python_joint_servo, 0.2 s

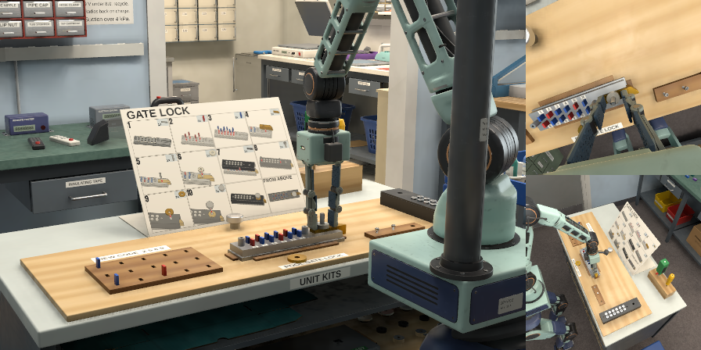R joints -28 21 -26 123 15 39 -3, 418 35 943, -1 0 -100, -8 -100 0, 36. Torso joints 376. Base. Camera -841 912 1395, 84 -49 -23, -50 -86 0
arm.servo_j([-0.491, 0.367, -0.459, 2.149, 0.253, 0.686, -0.058])
arm.gripper.move(0.036)
torso.move(0.376)
base.move(0.000, 0.000, 0.000)

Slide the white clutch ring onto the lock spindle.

arm.gripper.move(0.038)
